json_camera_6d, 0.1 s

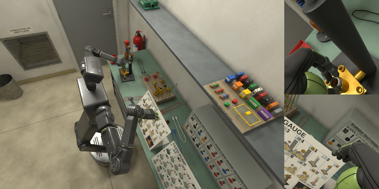R 35 164 1016, -5 61 79, 91 -30 28, 96, tips 15 -12 123, 21 106 124, 4 106 125, -13 107 122, -28 104 102. L -210 -293 1702, -1 61 80, -3 79 -61, 15, tips 16 -30 124, 24 -60 126, 6 -60 125, -10 -43 56, -22 -42 51. Base. Camera 2114, 4 -60 -80
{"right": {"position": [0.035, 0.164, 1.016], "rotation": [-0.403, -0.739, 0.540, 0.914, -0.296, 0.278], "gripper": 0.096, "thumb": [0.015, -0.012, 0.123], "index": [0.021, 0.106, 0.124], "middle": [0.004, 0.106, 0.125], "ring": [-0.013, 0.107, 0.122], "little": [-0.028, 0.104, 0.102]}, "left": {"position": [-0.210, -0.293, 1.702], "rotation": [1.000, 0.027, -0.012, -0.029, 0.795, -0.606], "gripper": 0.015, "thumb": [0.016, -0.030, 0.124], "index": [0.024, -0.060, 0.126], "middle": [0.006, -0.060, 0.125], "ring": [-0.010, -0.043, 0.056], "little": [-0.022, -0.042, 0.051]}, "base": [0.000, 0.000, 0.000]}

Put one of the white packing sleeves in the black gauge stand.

{"right": {"position": [0.035, 0.164, 1.016], "rotation": [-0.403, -0.739, 0.540, 0.914, -0.296, 0.277], "gripper": 0.096, "thumb": [0.015, -0.012, 0.123], "index": [0.021, 0.106, 0.124], "middle": [0.004, 0.106, 0.125], "ring": [-0.013, 0.107, 0.122], "little": [-0.028, 0.104, 0.102]}, "left": {"position": [-0.211, -0.291, 1.703], "rotation": [1.000, 0.027, -0.011, -0.028, 0.792, -0.609], "gripper": 0.017, "thumb": [0.016, -0.027, 0.125], "index": [0.024, -0.062, 0.126], "middle": [0.006, -0.062, 0.125], "ring": [-0.010, -0.043, 0.056], "little": [-0.021, -0.041, 0.052]}, "base": [0.000, 0.000, 0.000]}
